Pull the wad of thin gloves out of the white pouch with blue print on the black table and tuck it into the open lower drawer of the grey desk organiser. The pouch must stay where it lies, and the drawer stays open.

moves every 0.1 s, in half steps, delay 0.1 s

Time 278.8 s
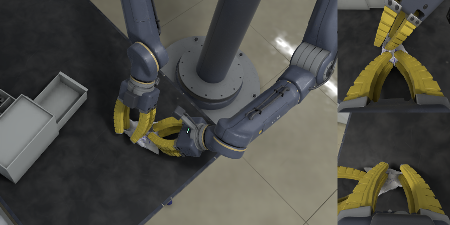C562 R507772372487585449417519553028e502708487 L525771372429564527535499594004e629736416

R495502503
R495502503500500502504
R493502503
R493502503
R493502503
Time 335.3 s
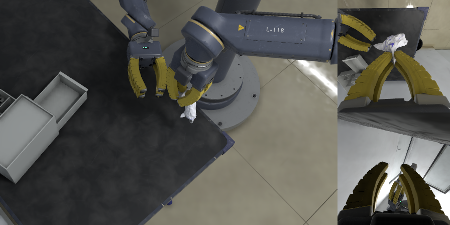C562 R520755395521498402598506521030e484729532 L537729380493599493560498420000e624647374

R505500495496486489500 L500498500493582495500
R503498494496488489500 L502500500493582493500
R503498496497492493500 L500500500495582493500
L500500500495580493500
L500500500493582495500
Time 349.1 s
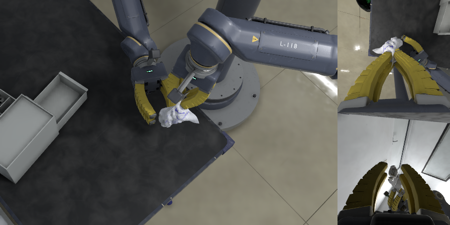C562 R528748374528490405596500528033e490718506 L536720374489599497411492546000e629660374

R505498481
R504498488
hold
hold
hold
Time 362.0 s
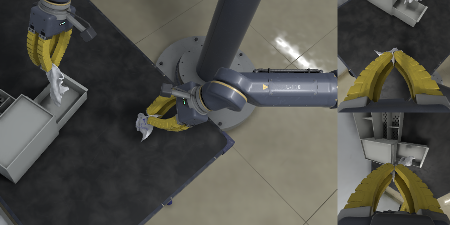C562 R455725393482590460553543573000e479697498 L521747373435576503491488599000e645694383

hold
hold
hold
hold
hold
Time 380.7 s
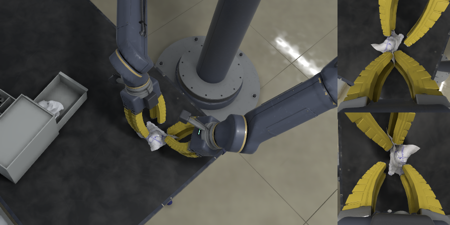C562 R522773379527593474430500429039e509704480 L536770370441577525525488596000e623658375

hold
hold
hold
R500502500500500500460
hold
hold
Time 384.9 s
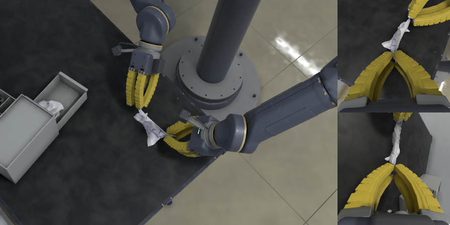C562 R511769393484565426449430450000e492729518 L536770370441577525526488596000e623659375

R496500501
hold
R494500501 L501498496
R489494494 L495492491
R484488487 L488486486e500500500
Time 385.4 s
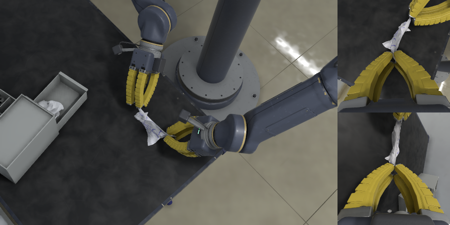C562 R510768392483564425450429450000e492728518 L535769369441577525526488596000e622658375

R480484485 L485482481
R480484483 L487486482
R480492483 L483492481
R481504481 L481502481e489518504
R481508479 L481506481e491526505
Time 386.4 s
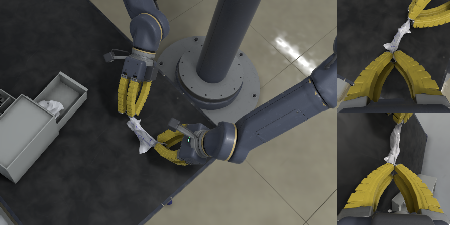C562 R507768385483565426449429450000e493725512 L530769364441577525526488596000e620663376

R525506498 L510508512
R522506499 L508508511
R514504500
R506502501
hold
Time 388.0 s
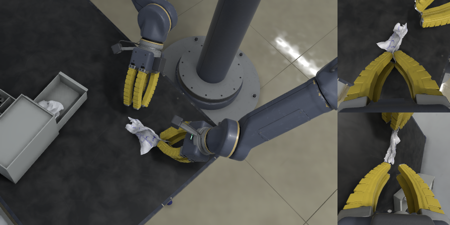C562 R510761392483565426449429450017e491727517 L531771366441577525525488596000e622664376

R492462537
R496476524
hold
hold
hold
R500498500 L500500500500500500526
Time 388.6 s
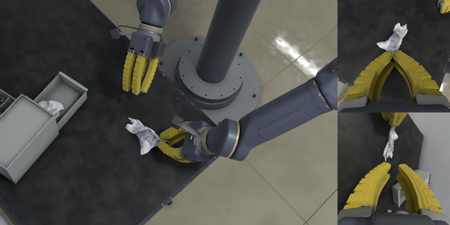C562 R509756398483565426449429450017e488727521 L531771366441577525525488596000e622664376

hold
hold
hold
hold
hold
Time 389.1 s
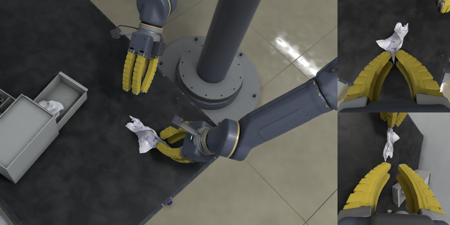C562 R509756398483565426449429450017e488727521 L531771366441577525525488596027e622664376

hold
hold
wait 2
R494482511500500500540 L515480494e529496494
R490462523500500500540 L528462488e552486490
R487450528500500500540 L537452484e558476489
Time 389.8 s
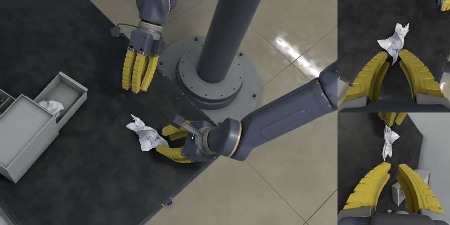C562 R508753400483564426450429451017e486726523 L534767365441577525525488596027e628663375

R487452528500500500540 L537452486500502500533
R486452526500500500532 L541446486e556464493
R488450526 L546436489e566464494
R488450526 L548434489e571464497
R485452528 L546434489502500500500e569466499
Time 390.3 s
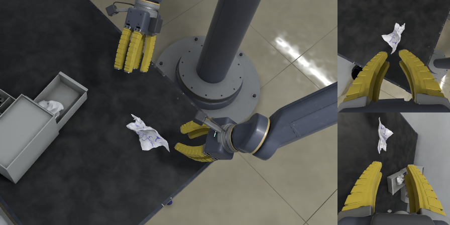C562 R505739408483564426450429451061e479722527 L546751362441577525526489596042e643654373

R485452528 L546434489e570470503
R488452526 L548434489e570474505
R488452526 L548434489e568472507
R488456526 L544438491e559474509
R491472517 L527460494e538484506
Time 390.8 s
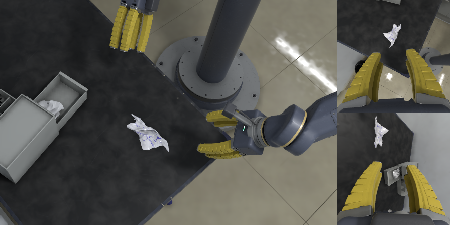C562 R502727415483564425450429451061e473717530 L558734359441577525525489596061e660646374

L511484498e514496502
hold
hold
hold
R500500500
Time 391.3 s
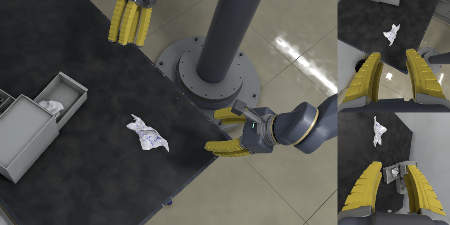C562 R501726415483565426449429450061e473716530 L559734359441577525526488596061e662646375

hold
hold
hold
hold
hold
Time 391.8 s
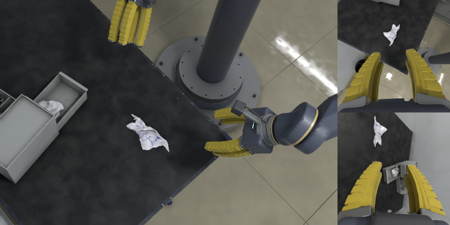C562 R501726415483565426449429450061e473716530 L559734359441577525526488596061e662646375

hold
hold
hold
hold
hold
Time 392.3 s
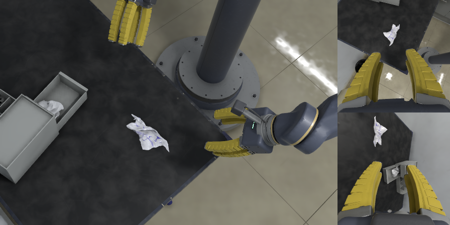C562 R501726415483565426449429450061e473716531 L559734359441577525526488596061e662646375

done
